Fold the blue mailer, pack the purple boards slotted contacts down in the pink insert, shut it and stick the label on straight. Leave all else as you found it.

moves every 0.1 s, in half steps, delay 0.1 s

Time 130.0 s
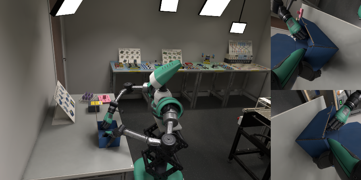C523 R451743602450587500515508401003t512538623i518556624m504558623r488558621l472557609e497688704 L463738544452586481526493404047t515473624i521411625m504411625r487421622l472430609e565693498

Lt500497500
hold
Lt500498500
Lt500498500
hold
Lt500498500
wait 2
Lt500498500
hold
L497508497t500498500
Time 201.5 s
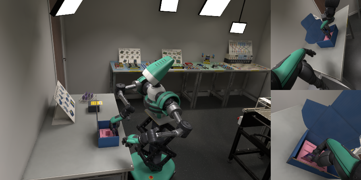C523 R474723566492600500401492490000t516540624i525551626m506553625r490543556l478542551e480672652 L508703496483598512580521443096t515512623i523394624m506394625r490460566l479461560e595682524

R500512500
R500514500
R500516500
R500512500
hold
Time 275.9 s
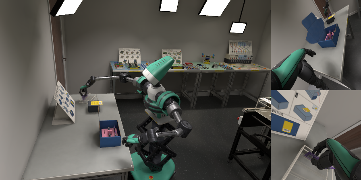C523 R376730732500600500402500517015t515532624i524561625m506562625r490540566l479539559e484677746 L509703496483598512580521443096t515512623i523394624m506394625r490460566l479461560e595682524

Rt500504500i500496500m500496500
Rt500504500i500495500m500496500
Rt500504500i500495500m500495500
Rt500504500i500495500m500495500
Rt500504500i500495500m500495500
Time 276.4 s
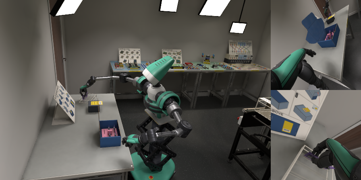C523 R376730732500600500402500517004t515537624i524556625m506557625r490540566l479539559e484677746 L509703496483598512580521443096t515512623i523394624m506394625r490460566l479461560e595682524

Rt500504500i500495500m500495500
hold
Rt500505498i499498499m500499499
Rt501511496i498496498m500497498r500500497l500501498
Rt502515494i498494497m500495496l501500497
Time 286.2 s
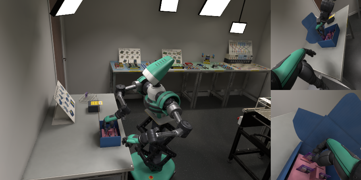C523 R460719563479598498403479491000t516540624i525552626m506552625r490543556l478542551e480674651 L509703496483598512580521443096t515512623i523394624m506394625r490460566l479461560e595682524

R495510505498476501500
R495516505498480501500
R497516503
R500514500e500518500
R500510500e501520498
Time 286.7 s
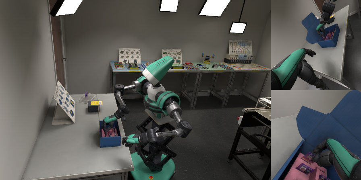C523 R459722564479598495405478480000t516540624i525552626m506552625r490543556l478542551e477675656 L508703496483598512580521443096t515512623i523394624m506394625r490460566l479461560e595682524

R500512500e501516498
R500512500
R500512500
R496510501
R494510500
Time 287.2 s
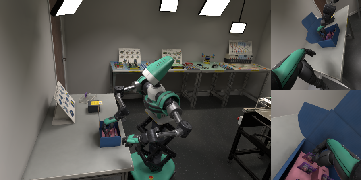C523 R459725563479598495404478480000t516540624i525552626m506552625r490543556l478542551e477679656 L508703496483598512580521443096t515512623i523394624m506394625r490460566l479461560e595682524

R491512498
R493516498
R496516499
R498510501
hold
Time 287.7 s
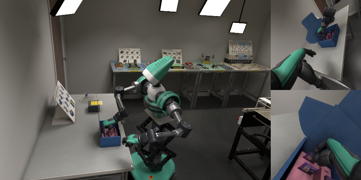C523 R458729563479598495404479480000t516541624i525552626m506552625r490543556l478542551e477680656 L508703496483598512580521443096t515512623i523394624m506394625r490460566l479461560e595682524

hold
hold
R500504500
R500508500
hold
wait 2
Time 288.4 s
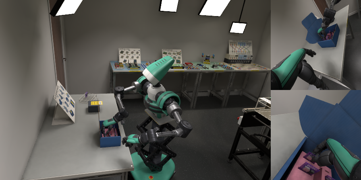C523 R458730563479598494405478480000t516541624i525553626m506552625r490543556l478542551e477681656 L509703496483598512580521443096t515512623i523394624m506394625r490460566l479461560e595682524

hold
Rt502511496i498493497m499493496
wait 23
Rt501510496m500495497
Rt501505499i499497499m500498499
Rt500499500i500501500m499500500
Ri500501500m500501500
Rt500498500i500501500m500501500
Rt500497500i500502500m500502500
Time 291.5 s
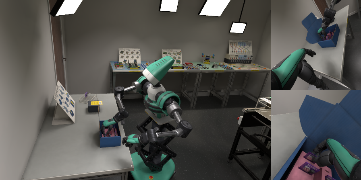C523 R458730563479598494405478480000t515540624i525554626m505554625r490543556l478542551e477681656 L509703496483598512580521443096t515512623i523394624m506394625r490460566l479461560e595682524

Rt500495500i500504499m500504499
Rt500491501i499508500m500507500r500498503l500498504
Rt500489501i499506500r500498506l500499503
Rt500490501r500499504l501498506
Rt500497500m501504500r500500502l501500503
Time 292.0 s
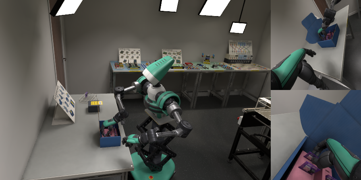C523 R458730563479598495405478480012t515533624i524561626m506559625r490541559l478540553e477681656 L509703496483598512580521443096t515512623i523394624m506394625r490460566l479461560e595682524

R498490501t500502500m501503500r500500502l500500503
R500472500l500500502
R509440510t500503500r500500502
R521410525m500501501r500500502e484456519
R517418564m500499500r500500502l500500501
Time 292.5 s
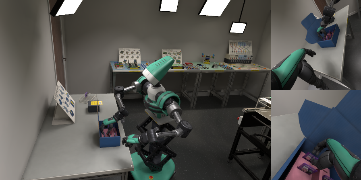C523 R458725564479598495404478480016t515531624i524562626m507563625r490541563l478540558e477679656 L508703496483598512580521443096t515512623i523394624m506394625r490460566l479461560e595682524

R504452600r500500502
R490482627
R486496634r500499501l501499501e459498620
R484500635e470496628
R486502634e481498631
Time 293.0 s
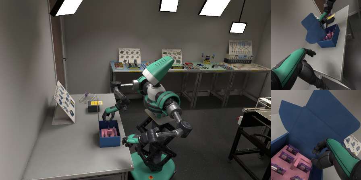C523 R459713588479598494405478480014t515532624i524562626m507562625r490541565l478540559e467674678 L508703496483598512580521443096t515512623i523394624m506394625r490460566l479461560e595682524

R486502634e494500632
R484502635502502499500e505502637
R477500632501506498500e519500634
R468502630503508495500e532500636
R455502626502510493500e545498631
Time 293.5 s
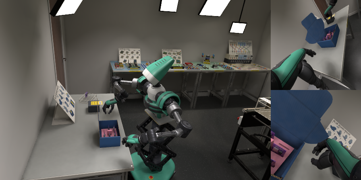C523 R455713621479598494404478481014t515532624i524562626m507562625r490540566l479539560e466674712 L508703496483598512580521443096t515512623i523394624m506394625r490460566l479461560e595682524

R443502621502512493500e555498620
R438502618502512493500e562498610
R436502616502512493500e567498598
R436502616500512494500e571498587
R433500615500512494500e569496573
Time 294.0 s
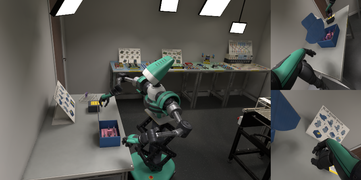C523 R441714652485599497402484490014t515532624i524562626m507562625r490540566l479539560e480674742 L509703496483598512580521443096t515512623i523394624m506394625r490460566l479461560e595682524

R436502616500512494500
R435500614500512494500
R436502616500512494500
R433500615500512494500
R434502617502512493500
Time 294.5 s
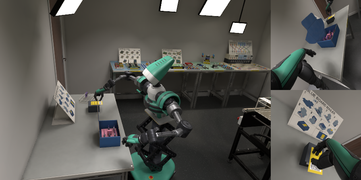C523 R423715685491600498400491502014t515532624i524562626m507562625r490540566l479539560e499673759 L509703496483598512580521443096t515512623i523394624m506394625r490460566l479461560e595682524

R435502614502512493500
R435502614501512496500
R435502614501512496500
R436500616500512494500
R435500614500512494500
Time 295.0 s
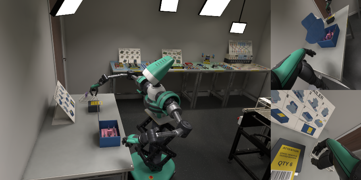C523 R406715714497600500401497512014t515532624i524562626m507562625r490540566l479539560e502673761 L509703496483598512580521443096t515512623i523394624m506394625r490460566l479461560e595682524

R435502614501510496500
R435502614
R438504610500502500500
R443508604
R456518578
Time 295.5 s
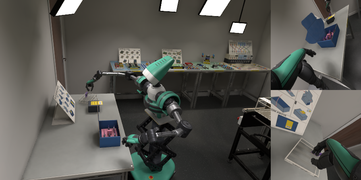C523 R392716740501600500401501517014t515532624i524562626m507562625r490540566l479539560e498673758 L508703496483598512580521443096t515512623i523394624m506394625r490460566l479461560e595682524

R474528542
R489526513
R499514502
R500502500
hold
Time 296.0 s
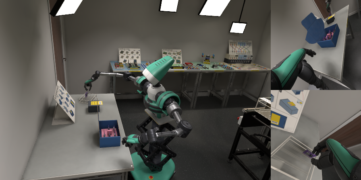C523 R385721751500600500401501517014t515532624i524562626m507562625r490540566l479539560e494674755 L508703496483598512580521443096t515512623i523394624m506394625r490460566l479461560e595682524

hold
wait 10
R498502501
R480516501
R463530501
R467544499
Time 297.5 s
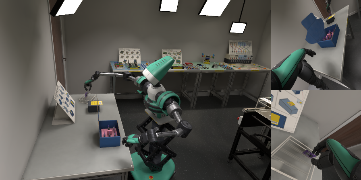C523 R384722752500600500402500517014t515532624i524562626m507562625r490540566l479539560e493675754 L509703496483598512580521443096t515512623i523394624m506394625r490460566l479461560e595682524

R484546500
R496530501
R501510502
R502500499
Rt500503500i500497500m500497500
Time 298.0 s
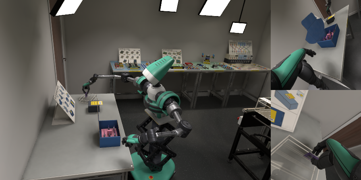C523 R380730752500600500402500517014t515532624i524562626m507562625r490540566l479539560e488677750 L509703496483598512580521443096t515512623i523394624m506394625r490460566l479461560e595682524

Rt500505500i500495500m500495500
Ri500494500
Rt500505500i500494500m500495500
Rt500504500i500494500m500495500
Rt499504500i500495500m500495500
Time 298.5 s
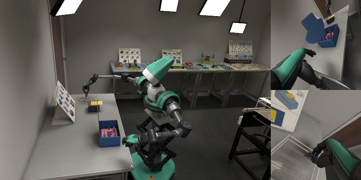C523 R380730752500600500402500517002t516538624i524555626m507556625r490540566l479539560e488677751 L509703496483598512580521443096t515512623i523394624m506394625r490460566l479461560e595682524

Rt499505500m500495500
Rt500505498i499497498m499499499l500500499
Rt501511495i498495497m499497497r500500497l500500498
Rt502515493i498493496m499495496l501500497
Rt502514495r500500497
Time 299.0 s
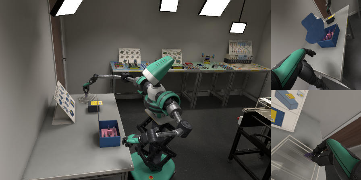C523 R380730752500600500402500517000t515540624i524553626m506553625r490540565l479539559e488677751 L509703496483598512580521443096t515512623i523394624m506394625r490460566l479461560e595682524

Ri498492497r500500497l501501497
Rt502512496r500500497
Rr500500497l500500498
R501498498r500500497l500500498
hold
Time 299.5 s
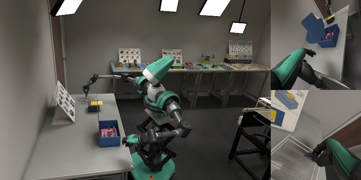C523 R380730752500600500402500517000t515541624i524553625m506553625r491540560l479540555e488677751 L508703496483598512580521443096t515512623i523394624m506394625r490460566l479461560e595682524

Rr500501498l500501498
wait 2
Rr499501499l500501499
hold
R500492500
R500478500t502513495r500501499l500501499
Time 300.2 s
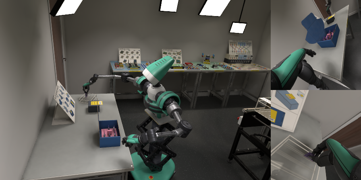C523 R380730751500600500402500517000t515541624i524553625m506553625r490541557l478541552e488677751 L508703496483598512580521443096t515512623i523394624m506394625r490460566l479461560e595682524

R500452500
R502422501
R507398494
R515390477
R528408451
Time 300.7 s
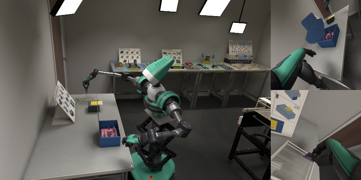C523 R380713751500600500402500517000t515541624i524552625m506553625r490542556l478542551e489674751 L508703496483598512580521443096t515512623i523394624m506394625r490460566l479461560e595682524

R547448421
R562482397
R569500386
R571502384500498500500
R571504384499494502500
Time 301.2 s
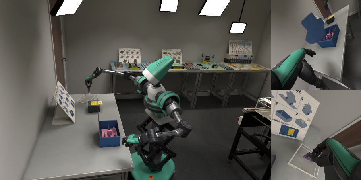C523 R394703728499600500402499518000t515541624i524552625m506553625r490542556l478542551e495672756 L509703496483598512580521443096t515512623i523394624m506394625r490460566l479461560e595682524

R571504384499492504500
R573504384499490504500
R573502384500488506500
R573504384500488506500
R573506384500488506500
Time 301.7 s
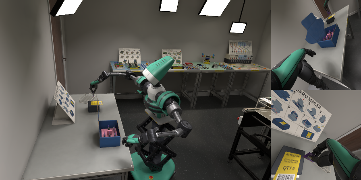C523 R411704699493600500401493510000t515541624i524552625m506553625r490542556l478542551e498672758 L509703496483598512580521443096t515512623i523394624m506394625r490460566l479461560e595682524

R571504384500488506500e470498481
R571502384500488506500
R569500385500488506500
R571504386500488506500
R569502386500488506500e441500443
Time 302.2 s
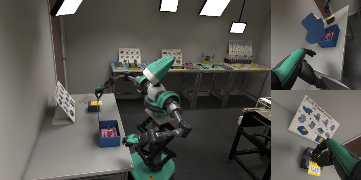C523 R429704670486599500401486500000t515541624i524552625m506553625r490542556l478542551e490673752 L509703496483598512580521443096t515512623i523394624m506394625r490460566l479461560e595681524

R569502386500488506500
R569502386500488506500
R571502386500488506500
R569502386500490506500e441502385
R562502382499492504500e448496373
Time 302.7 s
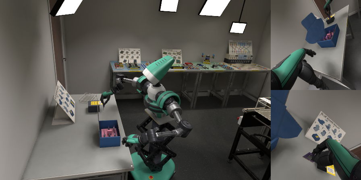C523 R448705638480598498403480489000t515541624i524552625m506553625r490542556l478542551e471674726 L509703496483598512580521443096t515512623i523394624m506394625r490460566l479461560e595682524

R548500378e458496364
R535498373e473496358
R521500370e487496359
R515500368e500496366
R513502368e513496368
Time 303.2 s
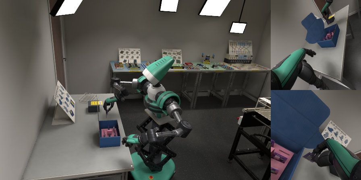C523 R456705609479598498403479488000t515541624i524552625m506553625r490542556l478542551e464673698 L509703496483598512580521443096t515512623i523394624m506394625r490460566l479461560e595682524

R508516380e520502389
R500548407e520518420
R493570442e515530455
R489568476e506530482
R490546494
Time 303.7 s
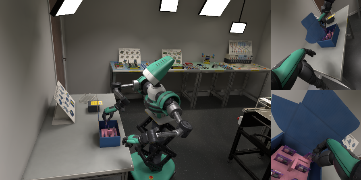C523 R457716585478598498403478487000t515541624i524552625m506553625r490542556l478542551e469677672 L509703496483598512580521443096t515512623i523394624m506394625r490460566l479461560e595682524

R494524502
hold
hold
hold
hold
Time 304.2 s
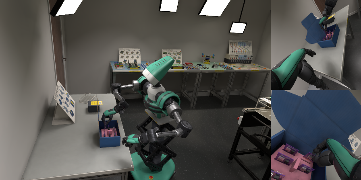C523 R456719585478598497403478487000t515541624i524552625m506553625r490542556l478542551e469678672 L508703496483598512580521443096t515512623i523394624m506394625r490460566l479461560e595682524

hold
R499500502
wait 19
Rt501513495i498492497m500496498r500501500
hold
hold
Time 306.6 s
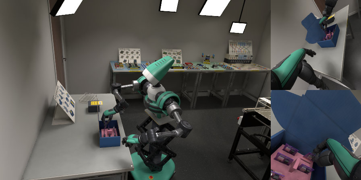C523 R456719585478598497403478487000t515541624i524552625m507554625r490543556l478542551e468679673 L509703496483598512580521443096t515512623i523394624m506394625r490460566l479461560e595682524

hold
hold
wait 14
Rt503512495m499494498
hold
hold
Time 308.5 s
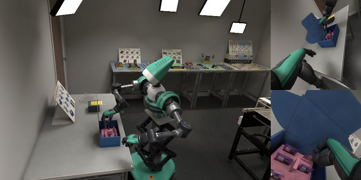C523 R456719585478598497403478487000t515541624i524552625m506554625r490543556l478542551e468679673 L509703496483598512580521443096t515512623i523394624m506394625r490460566l479461560e595682524

R497510503498496499500
R493522506496494499500
R496524507496494499500
R499518504
R501512502
